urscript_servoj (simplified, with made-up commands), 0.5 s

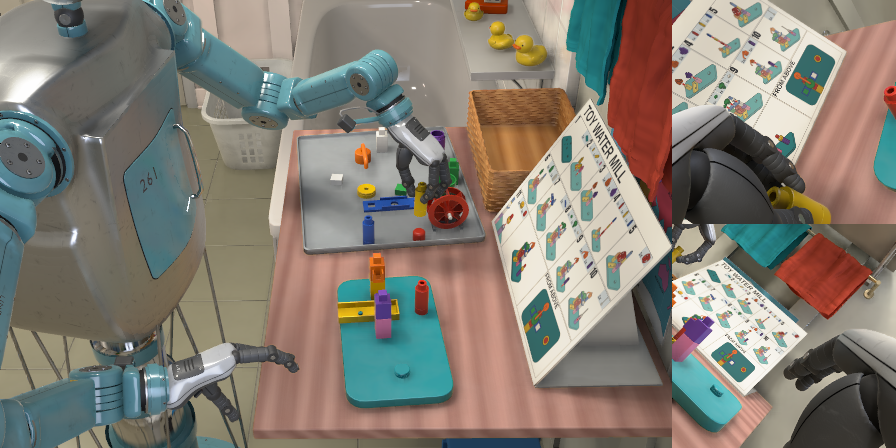R joints 46 74 -118 131 -79 -59 125, 310 -206 99, 60 30 -74, 66 34 67, 96, tips 15 -12 123, 21 106 124, 4 106 125. L joints 30 33 -21 112 38 -84 10, 494 223 155, 0 1 -100, -93 37 0, 12, tips 15 -32 124, 22 -58 125, 4 -61 125. Torso joints 397. Base. Camera 578 -925 930, -16 79 -59, 98 18 -4
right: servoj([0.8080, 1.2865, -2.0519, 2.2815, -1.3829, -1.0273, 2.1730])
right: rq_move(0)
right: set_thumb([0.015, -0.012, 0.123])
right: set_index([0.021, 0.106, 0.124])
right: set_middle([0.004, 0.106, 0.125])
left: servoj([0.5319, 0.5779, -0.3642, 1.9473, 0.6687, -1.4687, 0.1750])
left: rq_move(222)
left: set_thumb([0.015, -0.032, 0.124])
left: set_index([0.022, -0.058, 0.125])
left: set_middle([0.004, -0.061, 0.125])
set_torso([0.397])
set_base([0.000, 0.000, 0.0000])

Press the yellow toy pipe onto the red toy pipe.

left: servoj([0.7334, 0.3534, -0.5954, 1.7115, 0.7786, -1.4045, -0.1213])
left: rq_move(255)
left: set_thumb([0.018, -0.057, 0.114])
left: set_index([0.020, -0.042, 0.119])
left: set_middle([0.004, -0.052, 0.121])
